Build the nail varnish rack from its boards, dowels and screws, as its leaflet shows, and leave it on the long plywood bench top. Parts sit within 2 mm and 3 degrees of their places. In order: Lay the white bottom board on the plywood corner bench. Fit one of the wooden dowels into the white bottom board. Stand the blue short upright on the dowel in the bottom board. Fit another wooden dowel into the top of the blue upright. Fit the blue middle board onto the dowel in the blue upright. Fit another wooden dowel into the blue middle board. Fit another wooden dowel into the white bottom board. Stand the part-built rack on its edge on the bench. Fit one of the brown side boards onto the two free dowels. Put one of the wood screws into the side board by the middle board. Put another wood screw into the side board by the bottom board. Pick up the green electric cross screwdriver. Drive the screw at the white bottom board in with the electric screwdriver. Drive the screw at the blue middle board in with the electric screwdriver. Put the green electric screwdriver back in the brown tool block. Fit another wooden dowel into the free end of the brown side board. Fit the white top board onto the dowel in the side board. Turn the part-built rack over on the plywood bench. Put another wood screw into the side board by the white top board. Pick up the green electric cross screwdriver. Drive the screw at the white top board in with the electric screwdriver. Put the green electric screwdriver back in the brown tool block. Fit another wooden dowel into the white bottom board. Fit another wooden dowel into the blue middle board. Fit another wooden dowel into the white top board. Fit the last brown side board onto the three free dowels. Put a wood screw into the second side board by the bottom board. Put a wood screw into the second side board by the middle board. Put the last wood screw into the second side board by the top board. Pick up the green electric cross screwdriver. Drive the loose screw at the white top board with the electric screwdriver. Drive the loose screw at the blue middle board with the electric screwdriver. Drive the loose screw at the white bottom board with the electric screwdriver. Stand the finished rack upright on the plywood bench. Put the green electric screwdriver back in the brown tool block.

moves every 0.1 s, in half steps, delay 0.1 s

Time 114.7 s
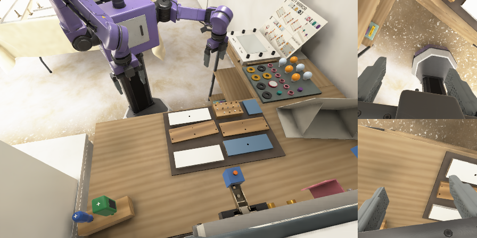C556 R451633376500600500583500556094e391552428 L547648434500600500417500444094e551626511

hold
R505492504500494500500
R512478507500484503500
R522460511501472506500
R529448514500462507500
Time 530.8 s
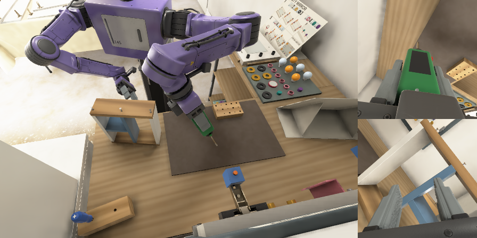C556 R445658378546499411457412479050e371600392 L516611316543590490463528589046e552575380

R502538487511526446500 L401424566517550520500e483448512
R501542488512528437500 L393416573520556523500e479450512
R500542490515530434500 L393416573519558524500e475456506
R500542490514530431500e498608539 L397422571519560524500
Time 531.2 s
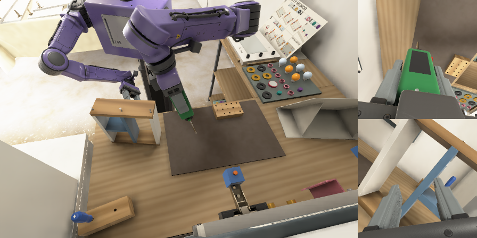C556 R446664376532493406432429482050e372615393 L501599326530595488486516598046e550568381

R498542489516532432500e490612553 L403428567521560526500
R498542486515532434500e492606557 L408442563521560526500
R496540485513530435500e501592556 L413458560519556524500
R497536480513528440500e508572546 L427486551517548520500
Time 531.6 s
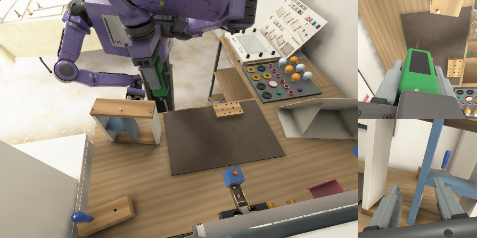C556 R446671374511493401407464492050e372633401 L484587337513599492519505598046e545562381

R498530476511524446500 L446514539514538515500
R496522465509518462500 L466538525509524512500
R497514458505510476500 L483548512505512506500
R498506466503506490500 L494536505
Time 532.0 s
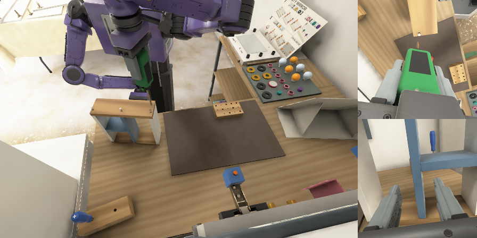C556 R445676370494499400400495506050e374642407 L473588345502600499542501591046e543565378

R499502482501502496500
L499504502
hold
hold
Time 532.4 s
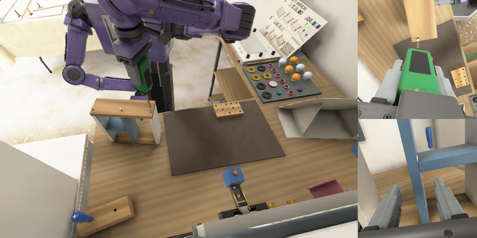C556 R445677365492500400400500508050e375641405 L473593345500600500543500590046e544568377

hold
L500498500
R500500500
L502498501
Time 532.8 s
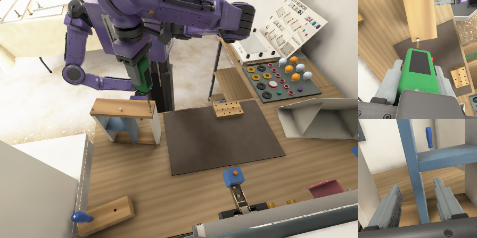C556 R445677365492500400400500508050e375641405 L473593345500600500543500590046e544568377

hold
hold
L500498500
hold
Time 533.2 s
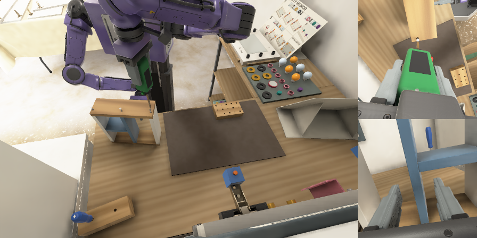C556 R445677365492500400400500508050e375641405 L473593345500600500543500590046e545568377

hold
hold
R497500478
R493500452500502500500
R490500430
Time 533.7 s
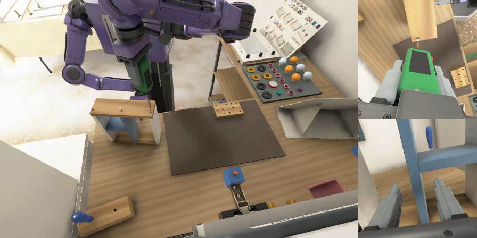C556 R445677363492500400400500508050e375641405 L473593345500600500543500590046e544568377

R489500422500504500500
R489498422
R490498433
R492498457
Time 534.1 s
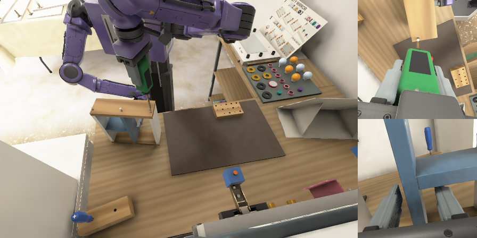C556 R443677350490500401401500510050e376636402 L473593345500600500543500590046e544568377

R496500479
hold
hold
hold
R504498525
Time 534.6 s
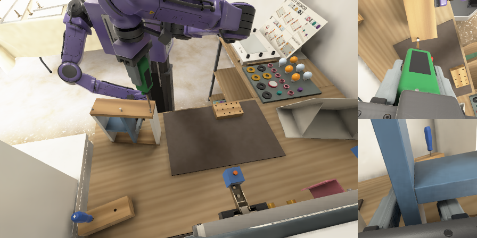C556 R442677346490500401401500510050e375635401 L473593345500600500543500590046e544568377

R506498549
R509500572
R509500579e502524514
R513500577500498500500
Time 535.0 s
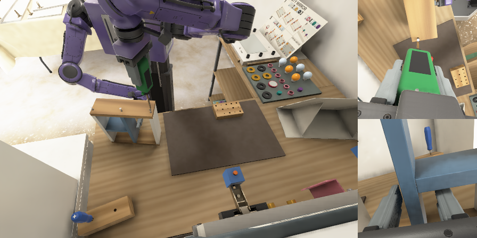C556 R443677352490500400400500510050e375636402 L473593345500600500543500590046e544568377

R513500567500496500500
R510498543
R506500522
hold
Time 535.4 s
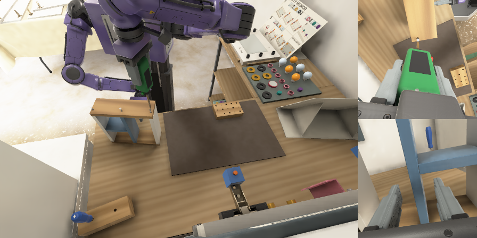C556 R445677364492500400400500508050e376640404 L473593345500600500543500590046e544568377

hold
hold
R497500478
R495500454
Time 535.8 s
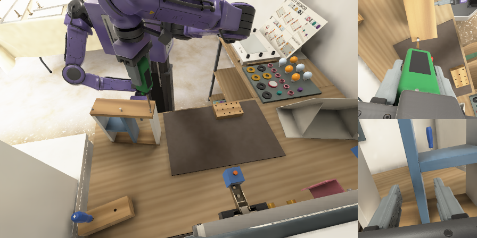C556 R445677365492500400400500508050e376640404 L473593345500600500543500590046e544568377

R493498430
R493500422
R493500422
R495500434
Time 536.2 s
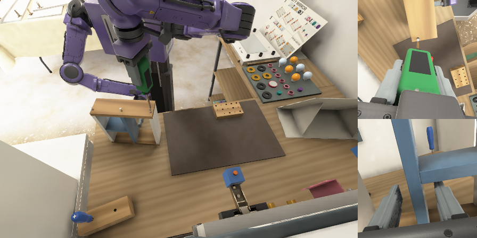C556 R444677353492500400400500508050e376636402 L473593345500600500543500590046e544568377

R495498456
hold
hold
R500500500
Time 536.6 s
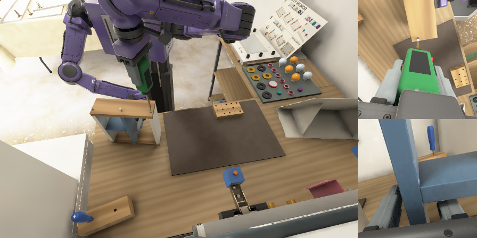C556 R444677346492500400400500508050e376634400 L473593345500600500543500590046e544568377

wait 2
R500500500500498500460
R499500502500498500460
R499500502500500500461
hold
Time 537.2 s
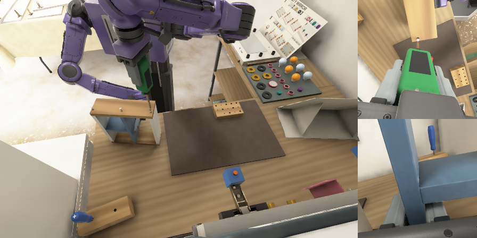C556 R444677346493500400400500507020e376634400 L473593345500600500543500590046e544568377

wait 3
L498504503500502500500
L498510503
L498514503
L500516503
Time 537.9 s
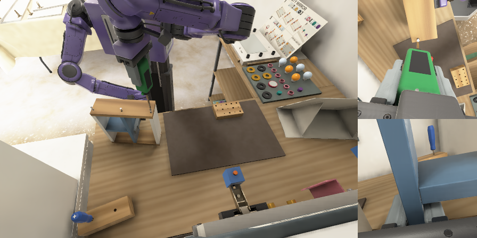C556 R444677346492500400400500508020e376634400 L473594345500600500544500590046e544569377

L500516503
L500518503
hold
hold
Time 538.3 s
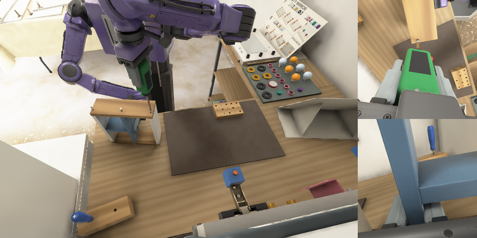C556 R444677346492500400400500508020e376634400 L473595346500600499544501590046e545570376

hold
L500518497
L500522500
L500524500
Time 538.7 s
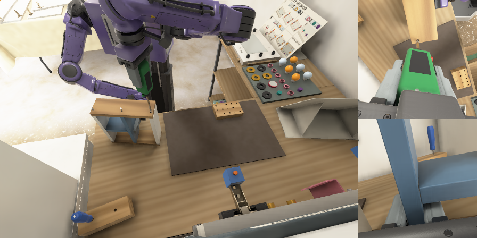C556 R444677346492500400400500508020e376634400 L473596346500600499543501590046e545570376

hold
L500524497
hold
L500524497
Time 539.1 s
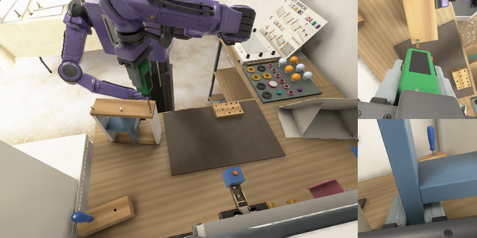C556 R444677346492500400400500508020e376634400 L473596346500600498543502590046e545570376

hold
L501524498
hold
hold
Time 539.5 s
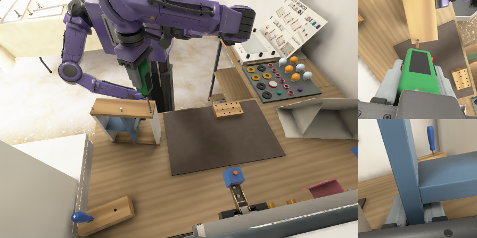C556 R444677346492500400400500508020e376634400 L473596346500600498543501590046e545571376

hold
L501522498
L501522498
L501522498
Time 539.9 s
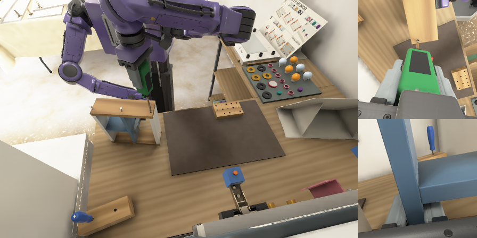C556 R444677346492500400400500508020e376634400 L473597346500600498543501590046e546571376

hold
L500522497
hold
hold
